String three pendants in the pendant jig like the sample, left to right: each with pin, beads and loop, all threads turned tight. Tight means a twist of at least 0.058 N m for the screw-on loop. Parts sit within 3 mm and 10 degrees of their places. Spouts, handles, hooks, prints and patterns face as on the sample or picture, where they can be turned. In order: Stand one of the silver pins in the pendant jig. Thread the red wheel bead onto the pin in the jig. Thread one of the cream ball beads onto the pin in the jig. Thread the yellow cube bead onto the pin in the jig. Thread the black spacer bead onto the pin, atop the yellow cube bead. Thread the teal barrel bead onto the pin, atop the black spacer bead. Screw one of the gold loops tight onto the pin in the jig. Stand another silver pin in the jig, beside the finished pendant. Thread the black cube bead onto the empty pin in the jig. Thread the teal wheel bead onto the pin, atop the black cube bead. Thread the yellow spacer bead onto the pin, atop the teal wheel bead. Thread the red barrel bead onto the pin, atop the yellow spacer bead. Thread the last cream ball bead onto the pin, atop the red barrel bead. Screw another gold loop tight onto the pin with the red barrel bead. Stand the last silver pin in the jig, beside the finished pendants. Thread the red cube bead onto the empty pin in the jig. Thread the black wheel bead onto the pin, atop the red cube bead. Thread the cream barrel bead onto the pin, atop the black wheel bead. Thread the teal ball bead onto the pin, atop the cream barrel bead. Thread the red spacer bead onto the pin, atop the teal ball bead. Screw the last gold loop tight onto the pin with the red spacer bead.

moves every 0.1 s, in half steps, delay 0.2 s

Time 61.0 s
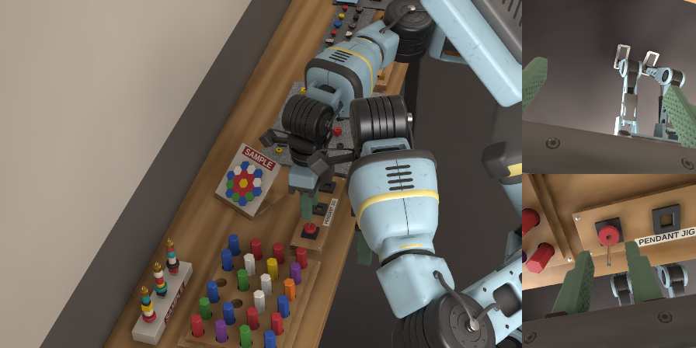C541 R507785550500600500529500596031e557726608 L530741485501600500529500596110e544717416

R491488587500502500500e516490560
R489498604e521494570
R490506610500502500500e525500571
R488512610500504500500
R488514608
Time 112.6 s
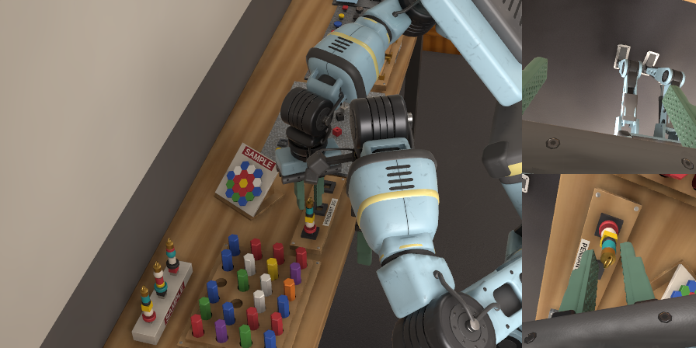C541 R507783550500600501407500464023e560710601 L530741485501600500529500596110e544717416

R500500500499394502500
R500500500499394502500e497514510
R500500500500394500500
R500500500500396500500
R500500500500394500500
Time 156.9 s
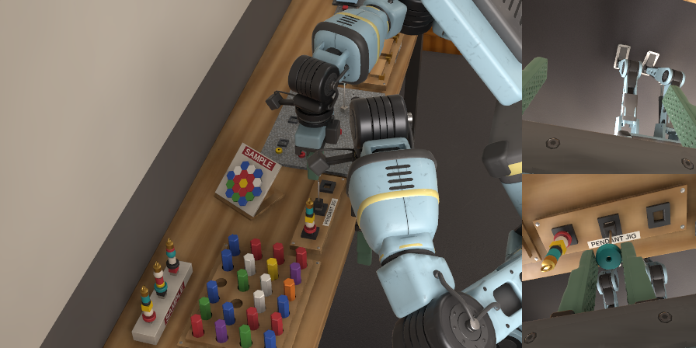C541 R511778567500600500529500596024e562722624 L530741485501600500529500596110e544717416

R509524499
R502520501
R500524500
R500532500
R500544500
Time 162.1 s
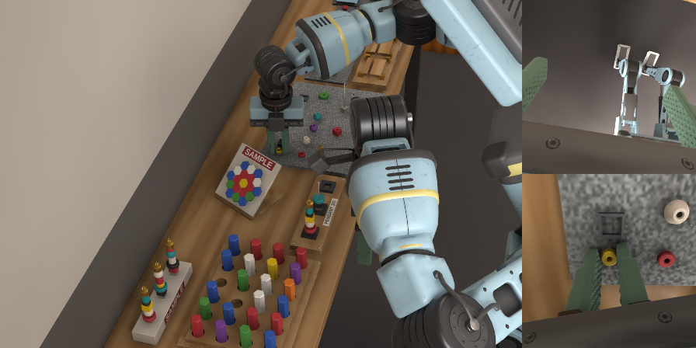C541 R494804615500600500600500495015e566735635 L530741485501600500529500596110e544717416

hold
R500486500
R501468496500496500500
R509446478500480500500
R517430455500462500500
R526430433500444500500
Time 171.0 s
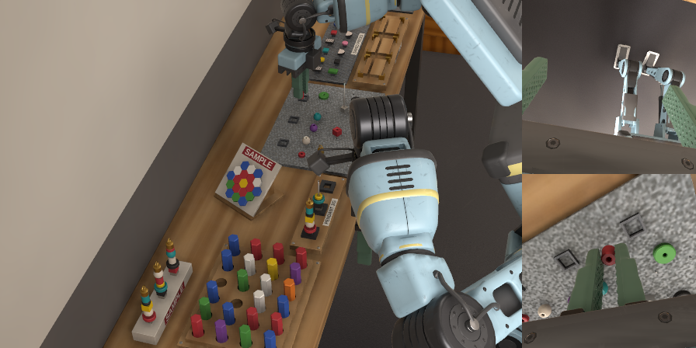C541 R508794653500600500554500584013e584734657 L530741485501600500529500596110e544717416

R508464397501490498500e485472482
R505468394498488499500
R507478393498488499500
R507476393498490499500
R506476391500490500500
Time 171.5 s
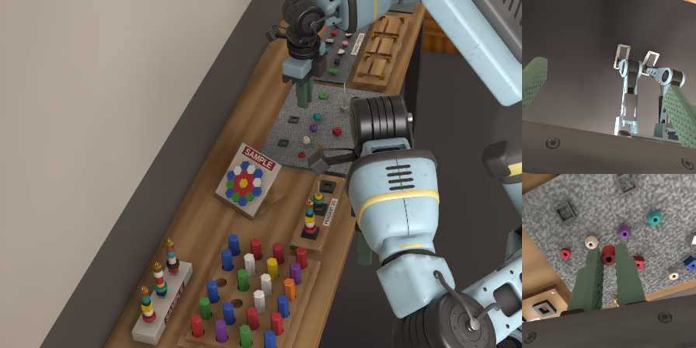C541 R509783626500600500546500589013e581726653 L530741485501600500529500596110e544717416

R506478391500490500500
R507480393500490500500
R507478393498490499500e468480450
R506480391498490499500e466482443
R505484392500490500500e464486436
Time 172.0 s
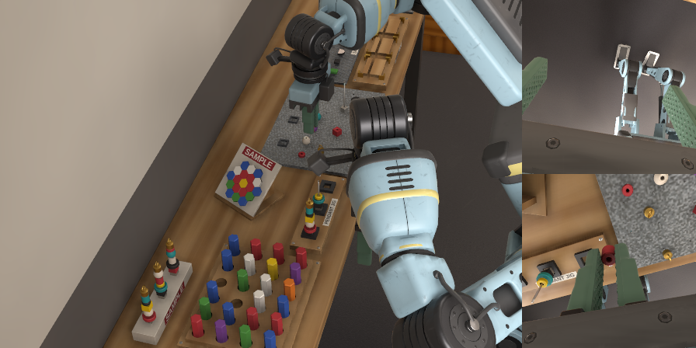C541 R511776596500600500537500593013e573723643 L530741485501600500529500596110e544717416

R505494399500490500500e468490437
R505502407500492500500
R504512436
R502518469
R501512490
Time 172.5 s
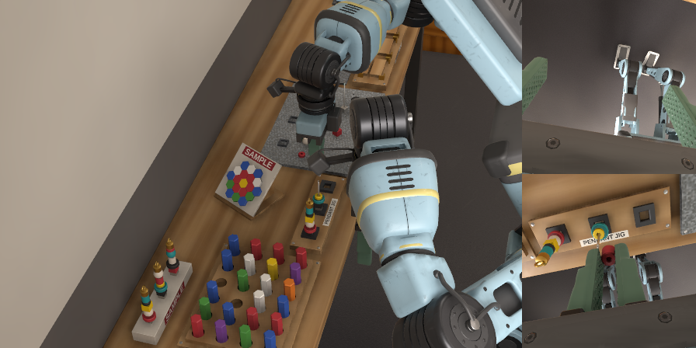C541 R512774569500600501529499596013e564719626 L530741485501600500529500596110e544717416

hold
hold
hold
R499512502
R499522502
R502522501
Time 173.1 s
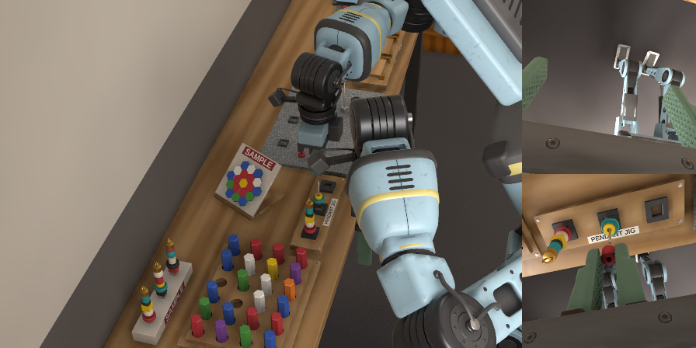C541 R512776566500600500529500596013e563720624 L530741485501600500529500596110e544717416

R500518500
R500518500
R500522500
R500532500
R500540500
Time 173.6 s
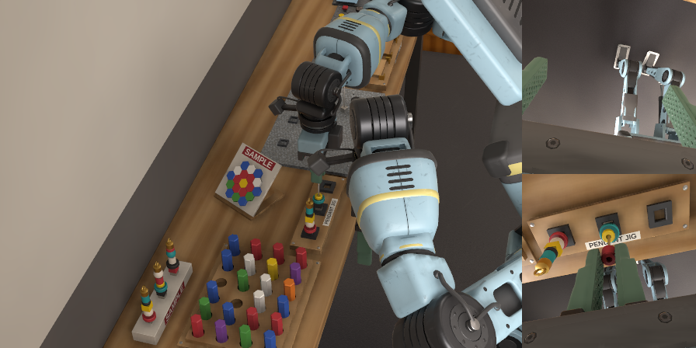C541 R512782567500600500530500596013e562723624 L530741485501600500529500596110e544717416

R500534500
R500520500
R501508498
hold
hold
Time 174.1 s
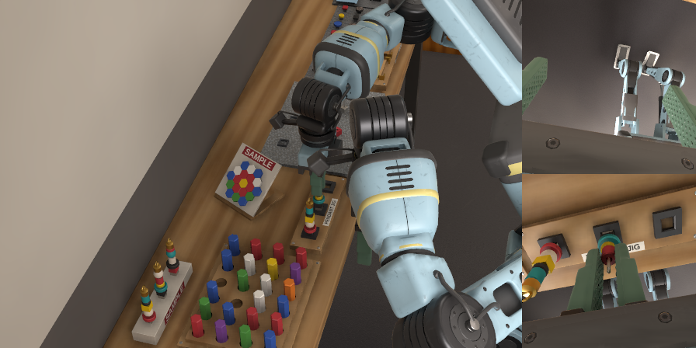C541 R512790567500600500529500596013e561727624 L530741485501600500529500596110e544717416

hold
R500500500500500500510
R500500500500500500508
hold
hold
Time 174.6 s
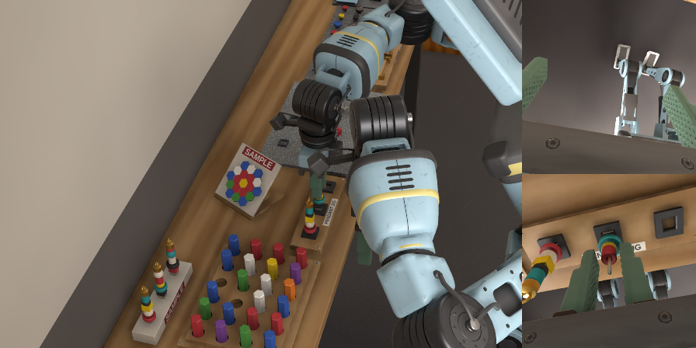C541 R513790566500600500529500596023e561728624 L530741485501600500529500596110e544717416

R500492500
R500478500
R499462504
R498450506
R498454525500500500506
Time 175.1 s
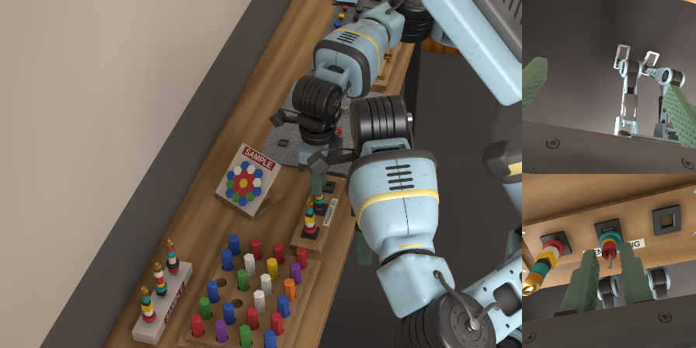C541 R513788566500600500529500596021e562727624 L530741485501600500529500596110e544717416

R497470556
R494488584
R492504603e533500561
R492514609e535508562
R492518609e534514557
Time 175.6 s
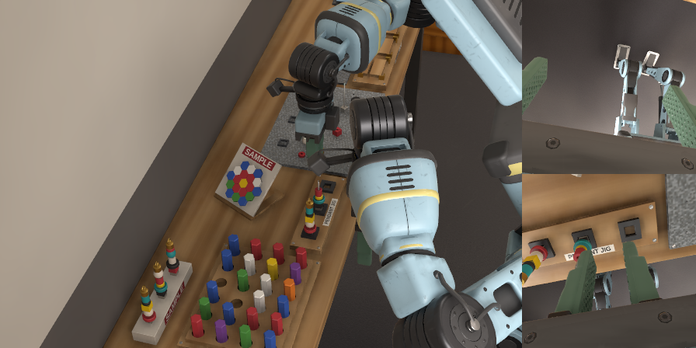C541 R511779581500600500529500596027e566723631 L530741485501600500529500596110e544717416

R491526606e533518553
R491532606500500500500e533518547
R492540596
R494554584
R496554558
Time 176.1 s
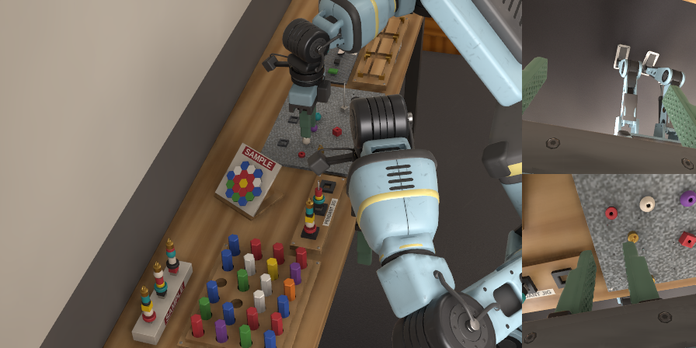C541 R509786610500600500529500596027e575726647 L530741485501600500529500596110e544717416

R497542528
R499526508
R499512502
R500502500
hold
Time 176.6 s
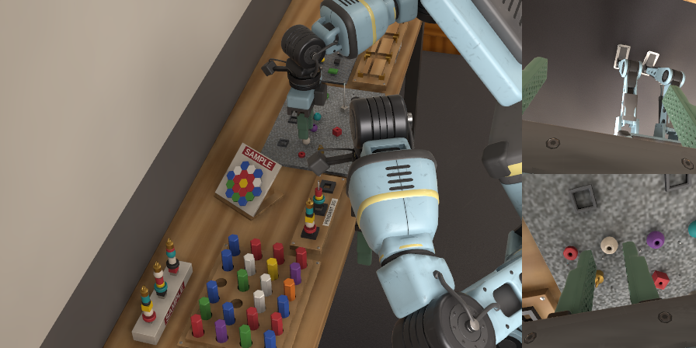C541 R509797621500600500529500596027e578733651 L530741485501600500529500596110e544717416

hold
R500514500
R500528500
R500530500
R501522498
R501512498
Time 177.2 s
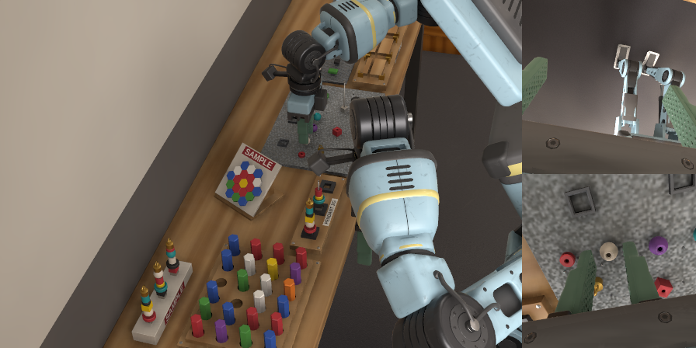C541 R509801621500600500529500596027e578734651 L530741485501600500529500596110e544717416

R500504500
hold
R500500500500500500485
hold
hold
hold
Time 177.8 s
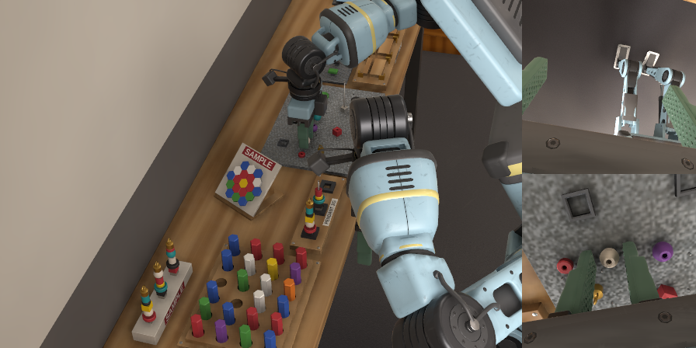C541 R509803621500600500529500596025e578736651 L530741485501600500529500596110e544717416

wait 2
R500488500
R501472498
R501452484
R503440463
R505438441e489462482
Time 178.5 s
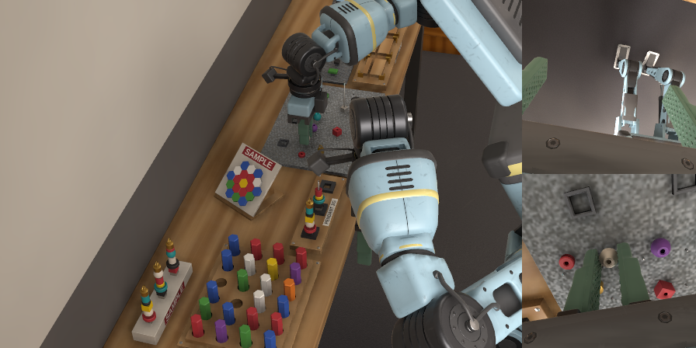C541 R509800621500600500529500596017e578735651 L530741485501600500529500596110e544717416

R506442424
R506452416
R506460410
R507466408
R507468408
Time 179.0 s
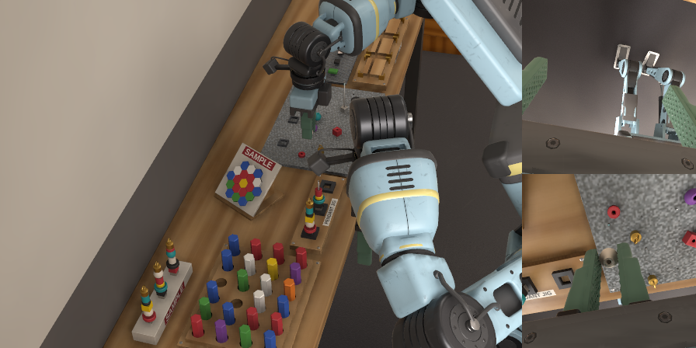C541 R510785604500600500529500596017e574726645 L530741485501600500529500596110e544717416

R507470406e473476447
R506474405
R505484413
R505496426
R505510453
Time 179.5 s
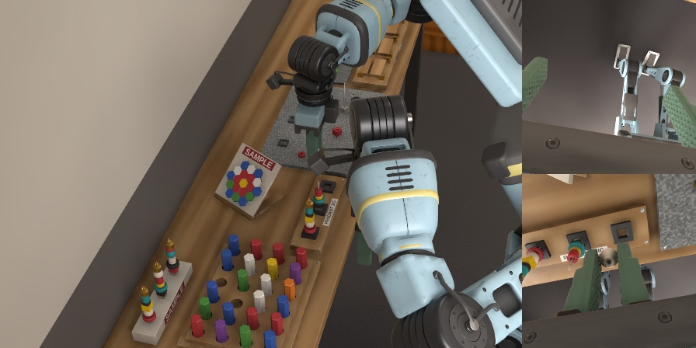C541 R512776578500600500529500596017e566721631 L530741485501600500529500596110e544717416

R501516477
R500512494
hold
hold
hold
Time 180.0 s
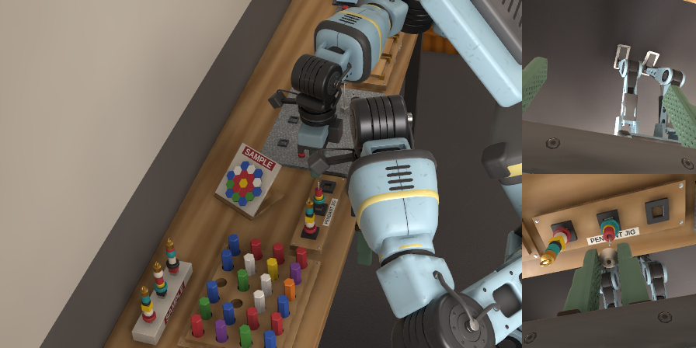C541 R512778566500600500529500596017e562721624 L530741485501600500529500596110e544717416

R502512501
R503522499
R503524499
R501520498
R500520500
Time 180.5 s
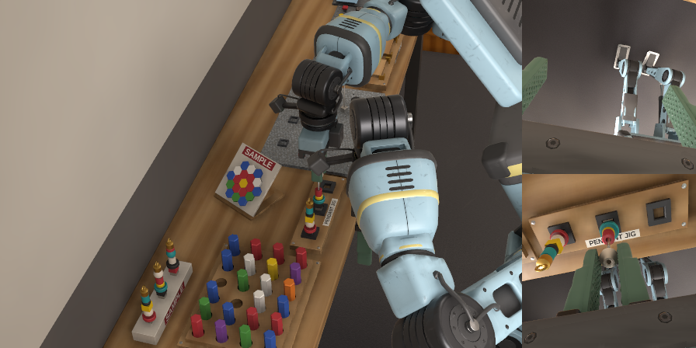C541 R513781566500600500529500596017e562723624 L530741485501600500529500596110e544717416

R500524500
R500524500
R500520500
hold
R500504500
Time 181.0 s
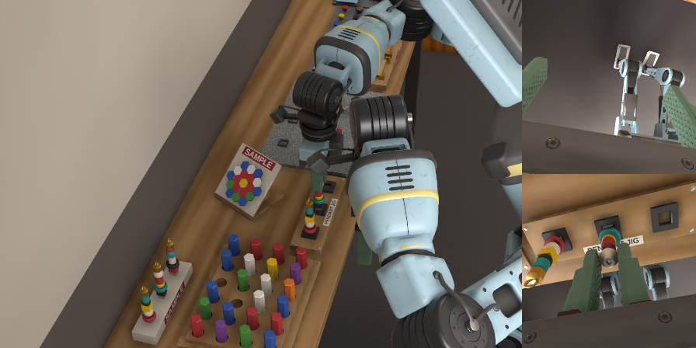C541 R513787566500600500529500596017e562726624 L530741485501600500529500596110e544717416

hold
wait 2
R502500501500500500510
R502500501500500500508
hold
hold
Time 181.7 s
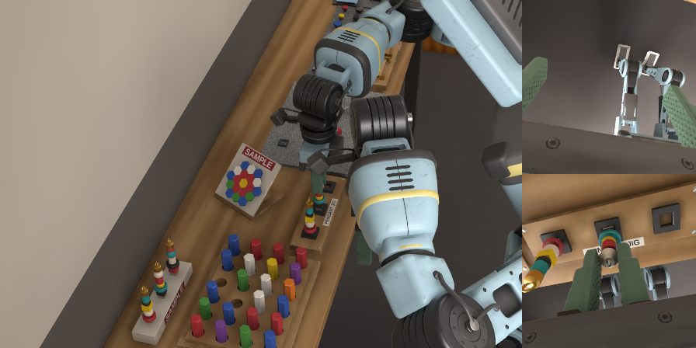C541 R513788566500600500529500596021e562726625 L530741485501600500529500596110e544717416

R498494499
R500482500
R501468504
R501456511500498500500
R501456528500496500497e515472519
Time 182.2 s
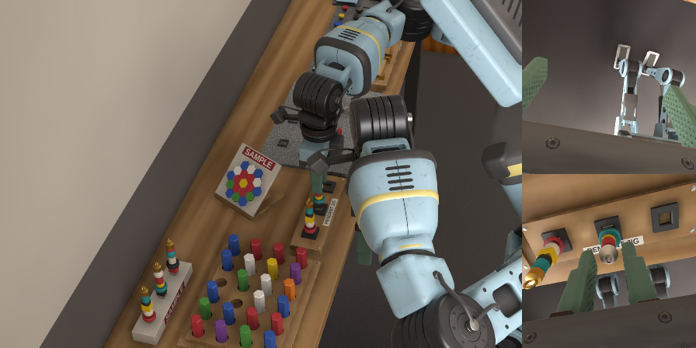C541 R513786566500600500529500596025e562726625 L530741485501600500529500596110e544717416

R504470554500492500500
R504488577500490500500
R506504592500488500500
R506516597500488500500
R506522597500488500500
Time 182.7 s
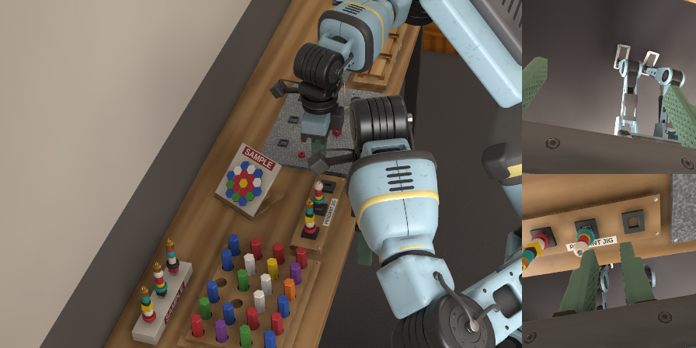C541 R514777577499600500524500597022e567721633 L530741485501600500529500596110e544717416

R505530594500488500500e537514554
R505540588501488498500
R504552577500488500500
R504562560500488500500
R503554537500492500500
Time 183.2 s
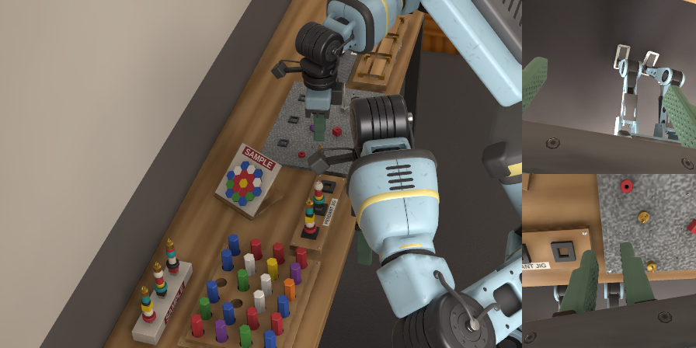C541 R516784603500600500512500599022e577726649 L530741485501600500529500596110e544717416

R501540515500496500500
R499522504
R500510500
hold
hold
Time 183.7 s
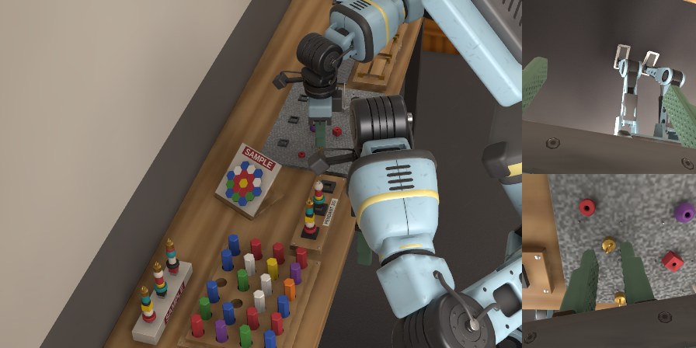C541 R516797613500600499506501600022e580733653 L530741485501600500529500596110e544717416

hold
R500506500
R500514500502502501500
R500524500
R500528500500502500500
R500524500
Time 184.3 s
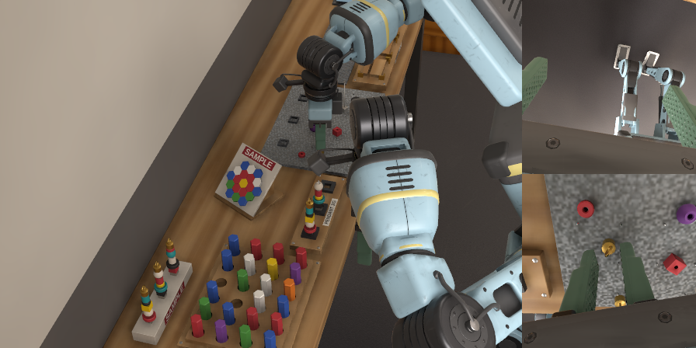C541 R516799613500600500506500600022e580733653 L530741485501600500529500596110e544717416

R500514500
hold
hold
R500500500500500500478
hold
